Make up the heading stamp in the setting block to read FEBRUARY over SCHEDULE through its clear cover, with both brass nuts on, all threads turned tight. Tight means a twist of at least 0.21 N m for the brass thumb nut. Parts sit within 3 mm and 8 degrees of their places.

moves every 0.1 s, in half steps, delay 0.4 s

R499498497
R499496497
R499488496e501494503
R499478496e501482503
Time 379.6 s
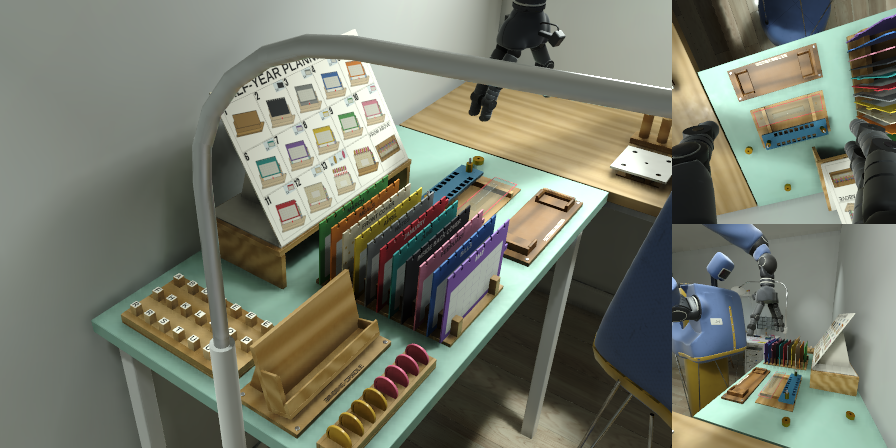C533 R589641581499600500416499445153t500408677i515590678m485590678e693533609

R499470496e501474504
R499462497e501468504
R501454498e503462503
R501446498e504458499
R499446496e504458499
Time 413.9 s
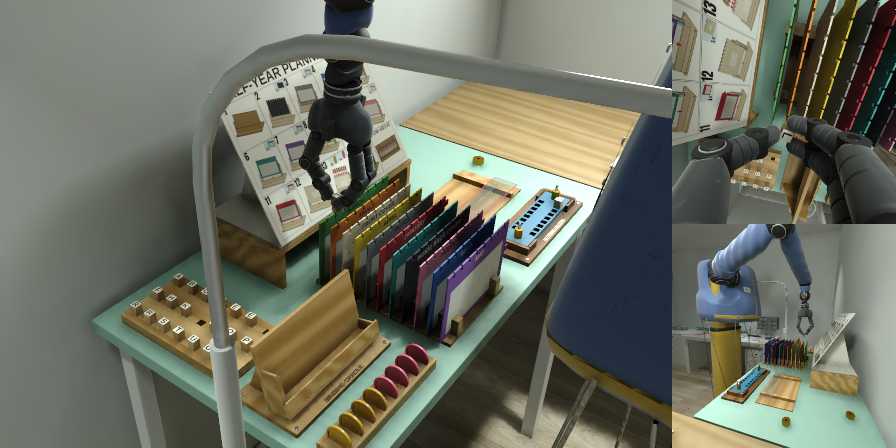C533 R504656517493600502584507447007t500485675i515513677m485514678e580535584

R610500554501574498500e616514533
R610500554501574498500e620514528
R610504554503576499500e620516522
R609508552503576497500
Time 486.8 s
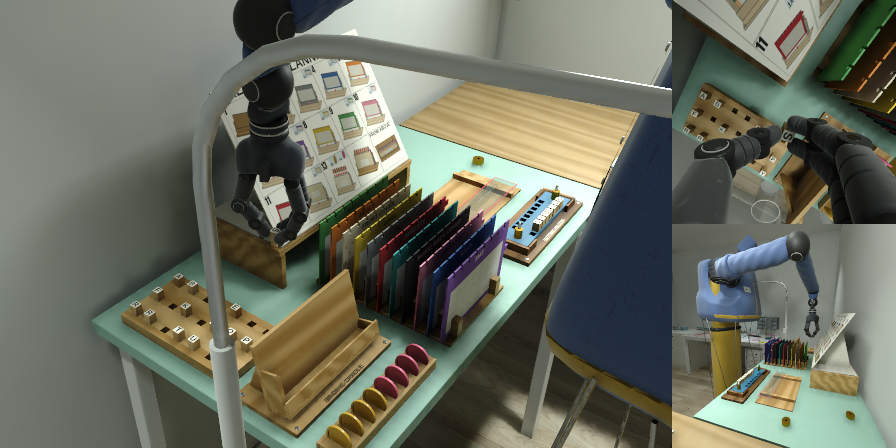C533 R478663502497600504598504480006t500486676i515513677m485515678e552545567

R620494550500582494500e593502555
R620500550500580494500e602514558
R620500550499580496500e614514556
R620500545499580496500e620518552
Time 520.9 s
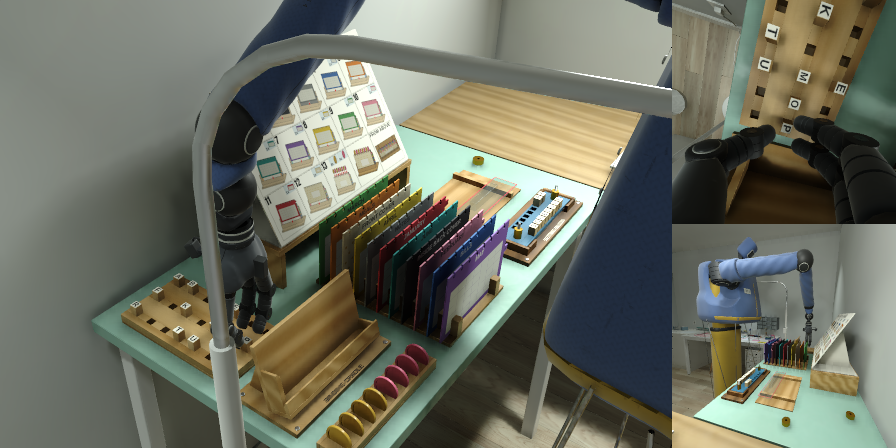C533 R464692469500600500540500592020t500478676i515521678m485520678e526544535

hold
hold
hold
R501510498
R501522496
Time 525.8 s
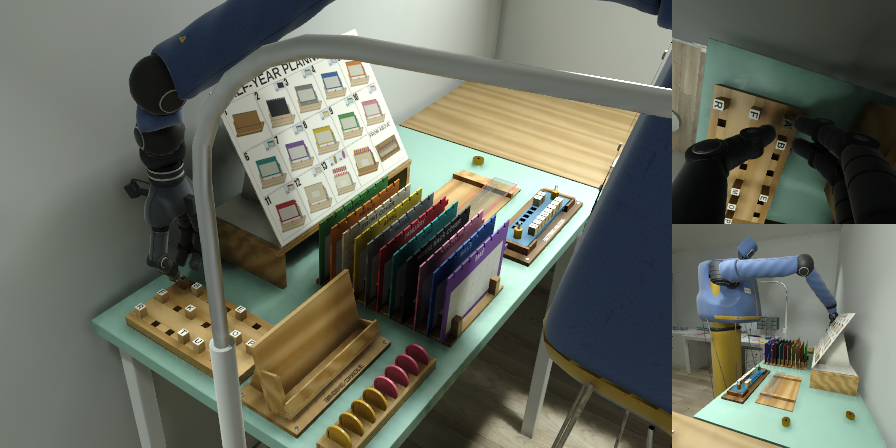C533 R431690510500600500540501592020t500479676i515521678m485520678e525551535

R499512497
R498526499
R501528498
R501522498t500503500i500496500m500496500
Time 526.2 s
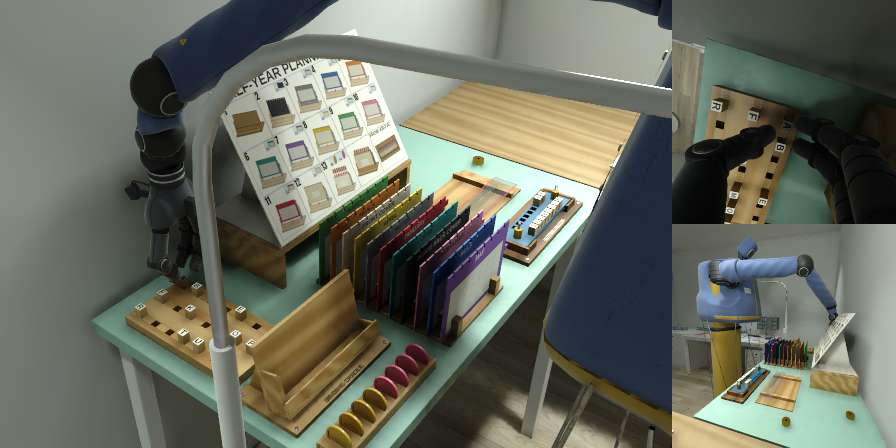C533 R431691510499600500540500592020t500479676i515521678m485520678e525551535

R501512498t500504500i500495500m500495500
Ri500495500m500495500
R503500499t500504501i500495500m500495500
R503498499t500501500i500499500m500499500
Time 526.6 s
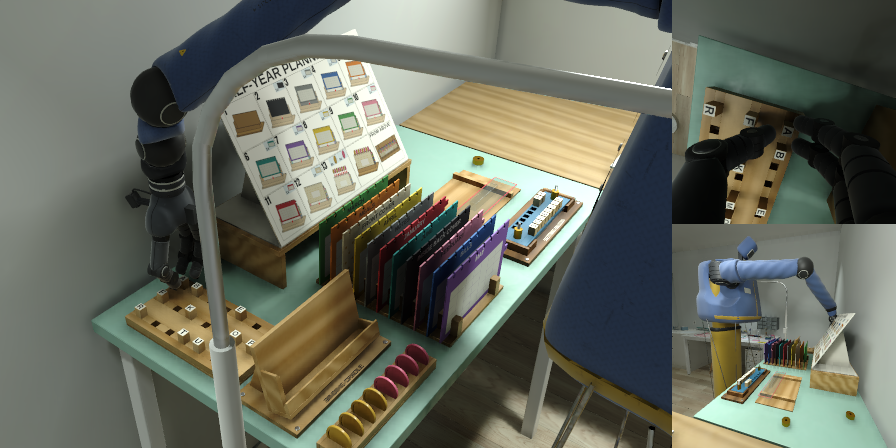C533 R431696510499600500540500592020t500479676i515521678m485520678e524555534

R501486498t500504499i500497499m500496499
R501470498500502500500t500504498i500497498m500496498
R505456498500512500500i500496499
R512444496500526500500m500496499
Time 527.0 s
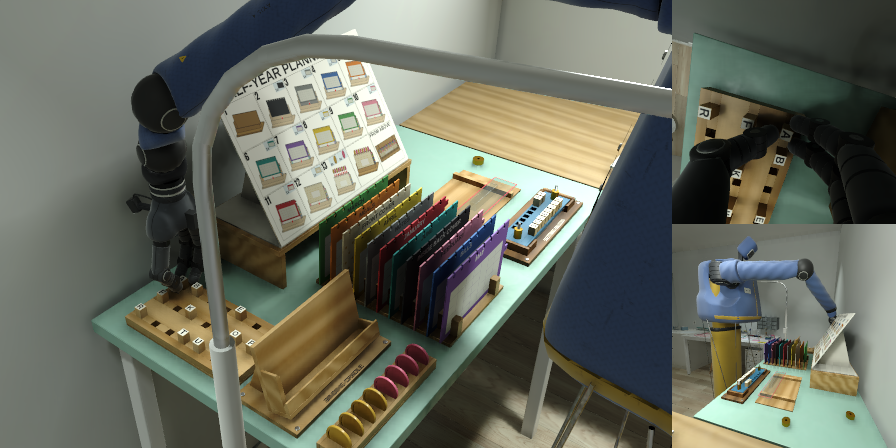C533 R431698510499600500540500592011t500483676i515516678m485515678e524556534

R531426490498542499500t500503499m500496499
R554414485498556499500i500499500
R566402483497564501500
R568398482496568501500
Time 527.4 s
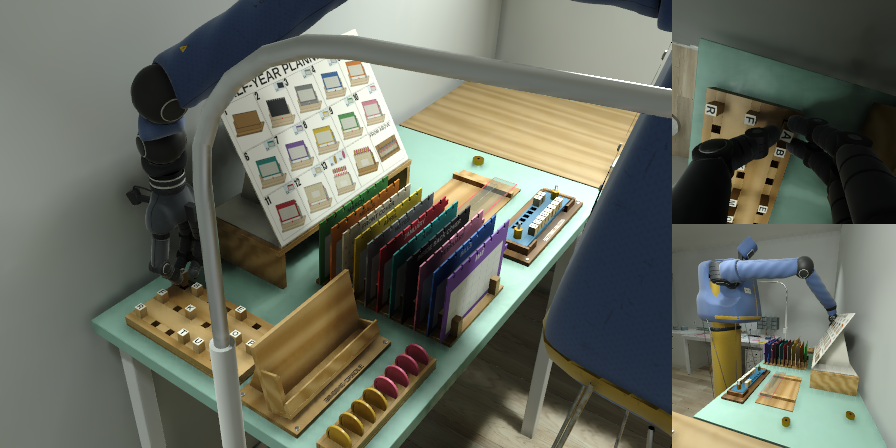C533 R431692510499600500544500590007t500485676i515513677m485514678e525553535

R574398482496570499500
R580410478498570499500
R595438472498570499500e556484552
R611464470497572497500e558498553
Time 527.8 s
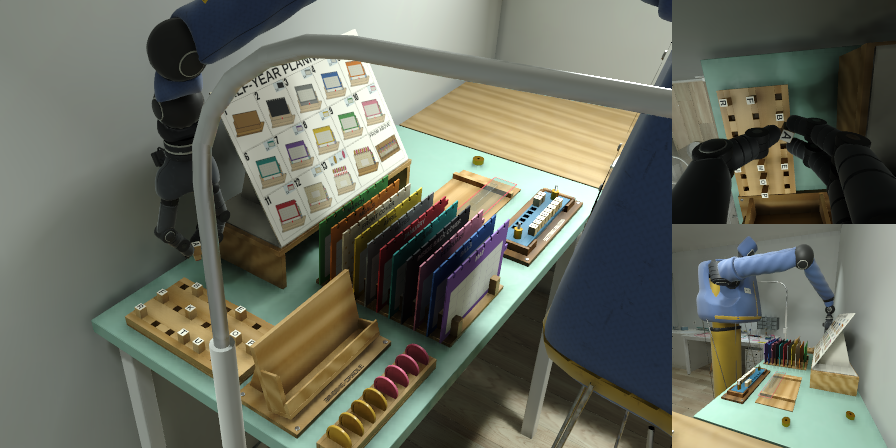C533 R441674507497600499575502566006t500485676i515512677m485514678e535544548

R620486473497572497500e556518552
R622500480498572499500e558512551
R621504499498572499500e565474545
R620502522498574499500e570442536
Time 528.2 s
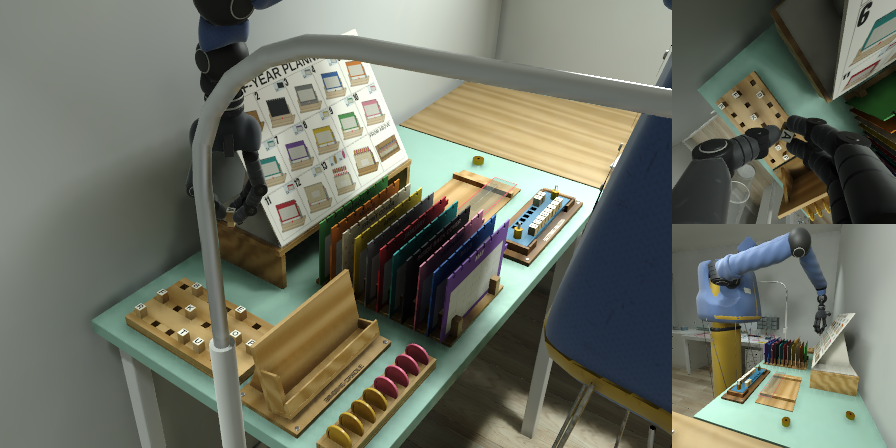C533 R460655503495600499598506517006t500485676i515512677m485514678e549537562

R615502541501574498500e578458543
R609502556501572498500e592494557
R606504566498570499500e602510558
R605504568501570498500
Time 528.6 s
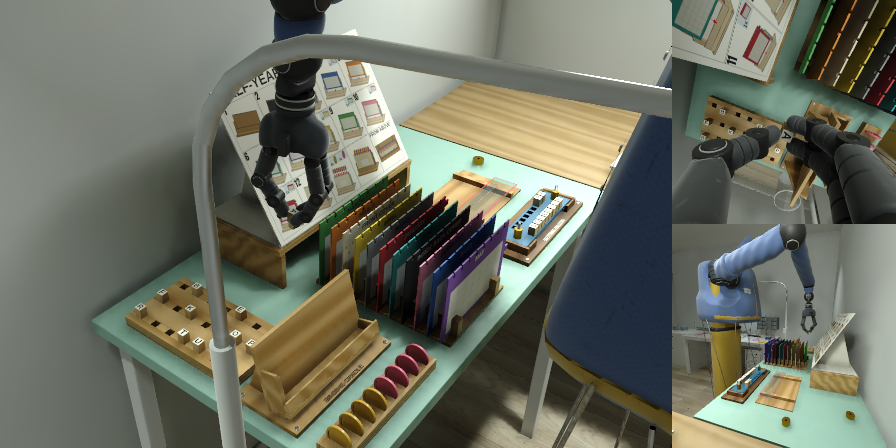C533 R490654501493600501589507456006t500485676i515512677m485514678e567531575

R604502565501570498500
R604502565501570498500e610512544
R604502565503570499500e612506538
R602500564503568499500e611506529
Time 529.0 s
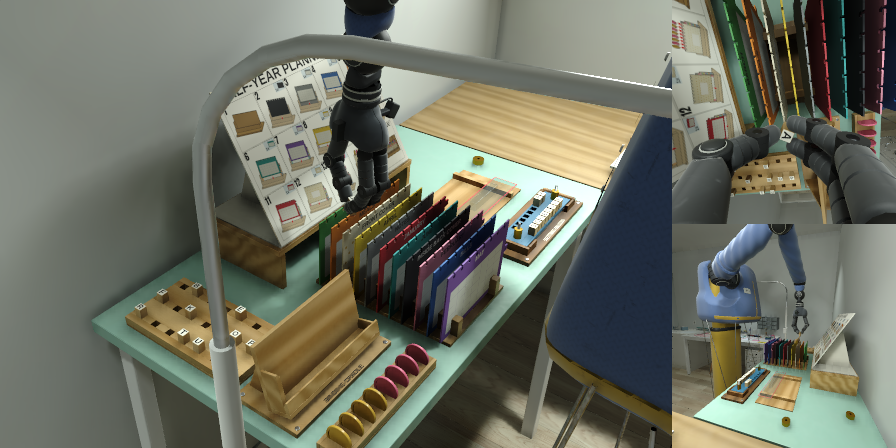C533 R511655513493600504558507419006t500485676i515512677m485514678e583530584

R600500564503568497500
R602504566503570497500e619508524
R600512566503570497500e610488512
R600522564503572497500e610494508
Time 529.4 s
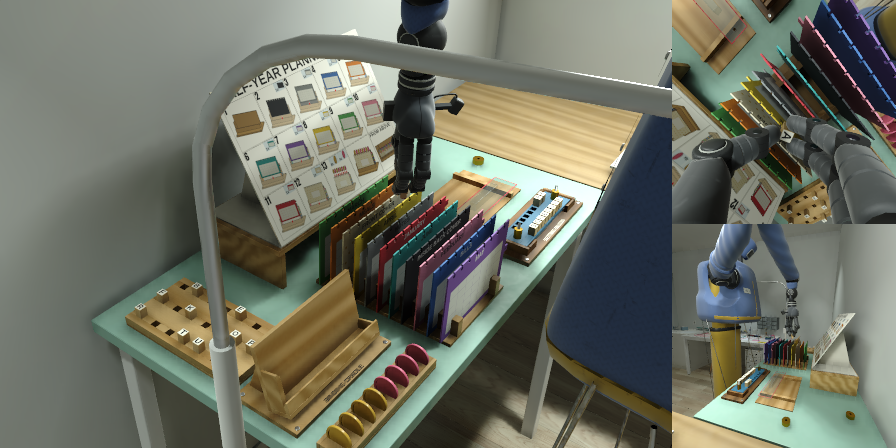C533 R534656528495600507507508401006t500485676i515512677m485514678e607532594

R597532560503572497500e612524508
R594544559501570496500e612542506
R589552560501568496500e606546502
R587554559503568497500e605548497
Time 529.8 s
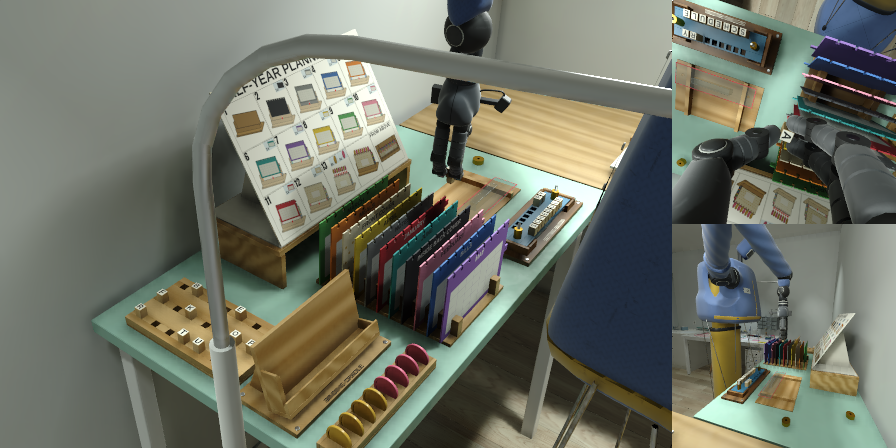C533 R557657544500600509455509411006t500485676i515512677m485514678e633532598

R588556557503568497500e607550492
R587556555503568497500
R580548550503562497500
R569544544503554499500
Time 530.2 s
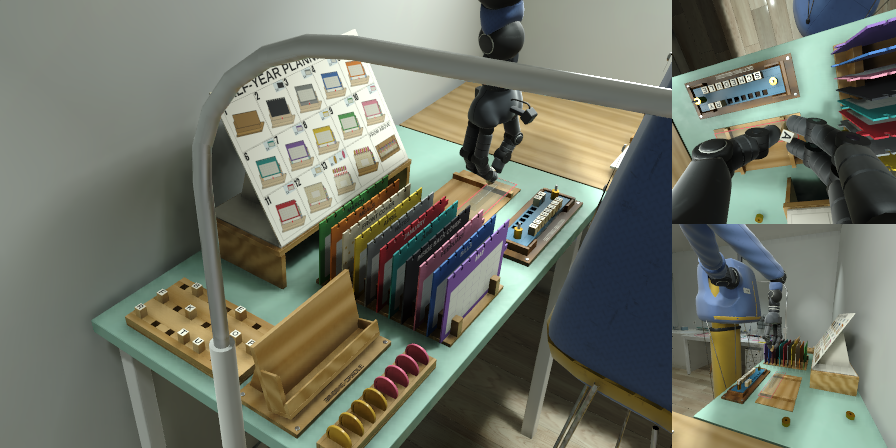C533 R578667558507599508415510448006t500485676i515512677m485514678e657539599

R550542533501546498500
R535542521501540498500
R516534510503528499500
R506524502503516499500
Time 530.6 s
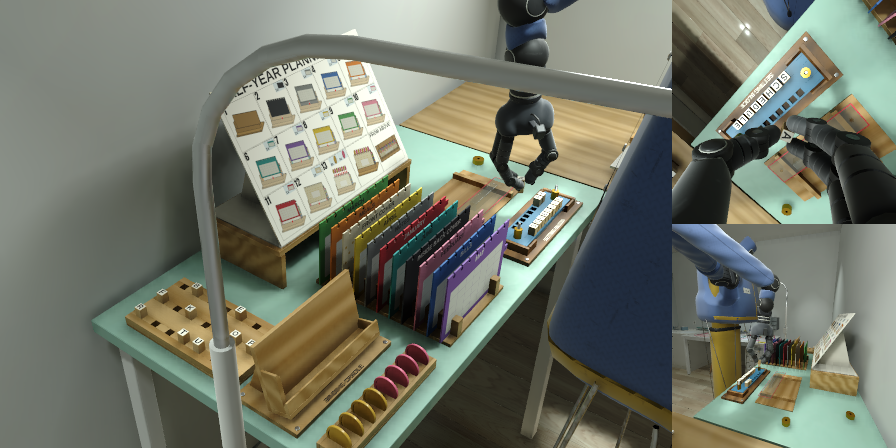C533 R598680571512599503401512497006t500485676i515512677m485514678e680549597

R501510498500508500500
R501500496500502500500m500495498
hold
hold
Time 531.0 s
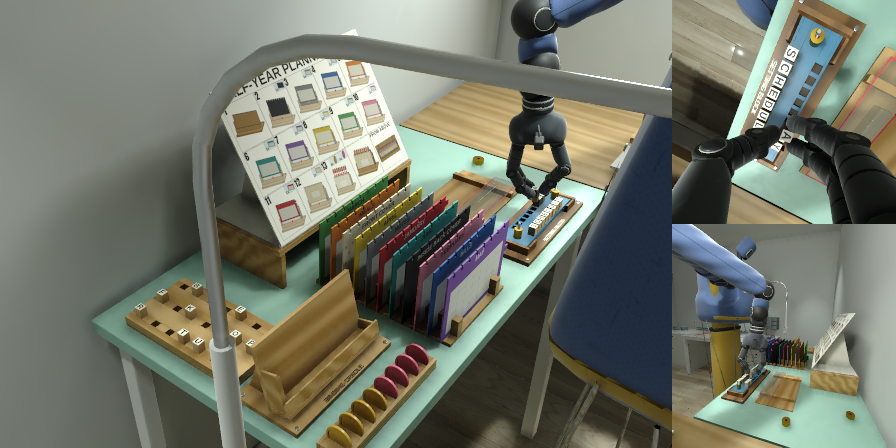C533 R606690577513599500404513526006t500485676i515512677m485514678e687555595

hold
hold
R497496497
hold
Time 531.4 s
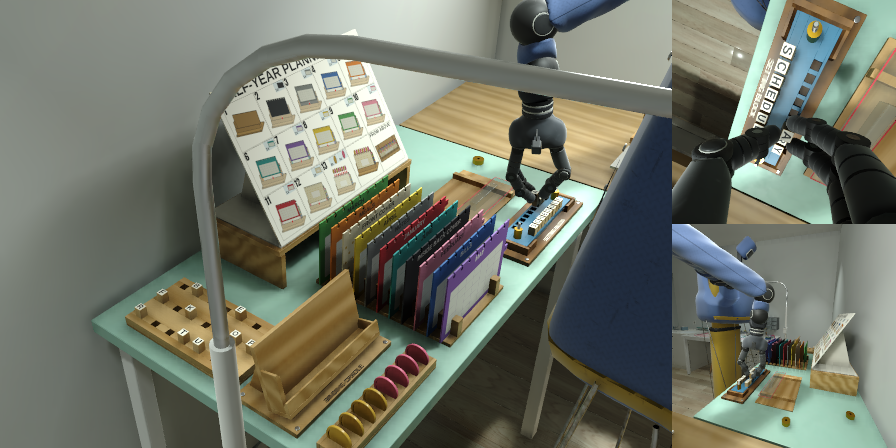C533 R606691577514599499405513530006t500485676i515512677m485514678e687556595

R499496497
R499496497
hold
hold
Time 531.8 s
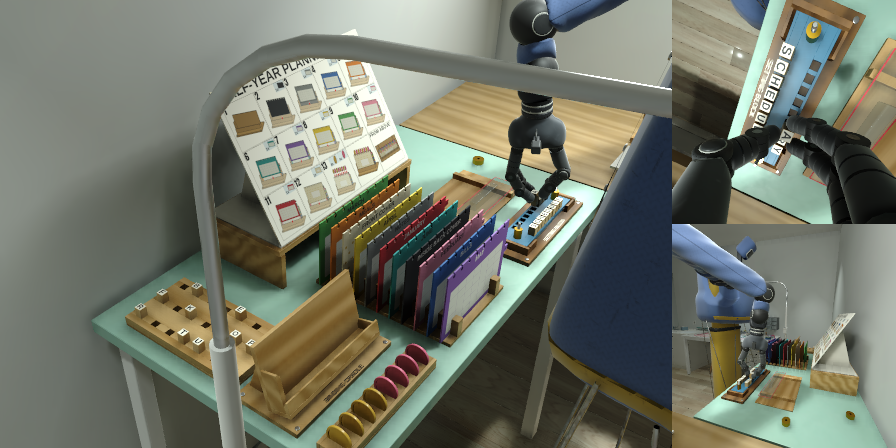C533 R606691577514599499405513530006t500485676i515512677m485514678e687556595

R501502498
R500506500499500497500
R500508500
R499506497
R499506496
R501506496
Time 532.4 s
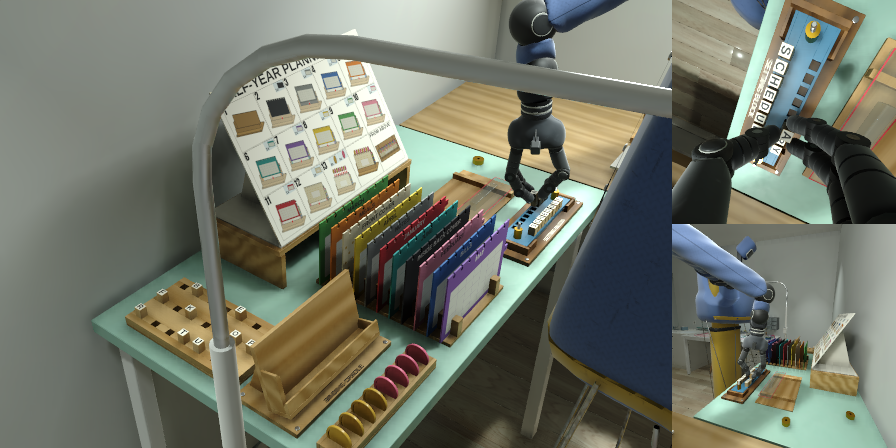C533 R606692577514599499405514530006t500485676i515512677m485514678e687556595

R501504496
R501504496
hold
hold
